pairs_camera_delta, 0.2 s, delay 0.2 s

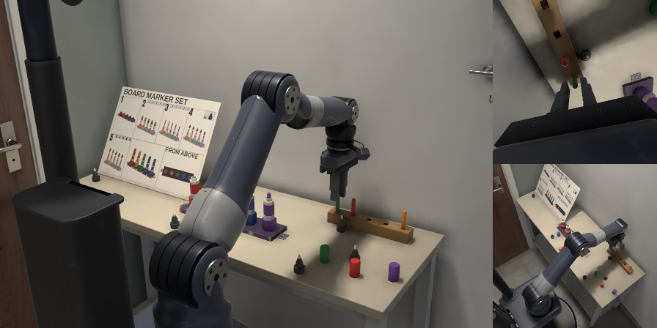R 239 79 1458, 2 93 36, -65 29 -71, 24. Base. Camera 693, -3 -93 -37

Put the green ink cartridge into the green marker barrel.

position x=+0 y=+0 z=+0 rotation rx=+0.3 ry=+0.1 rz=-0.3 grip=-24 | base forward=+0 left=+0 turn_left=+0.0
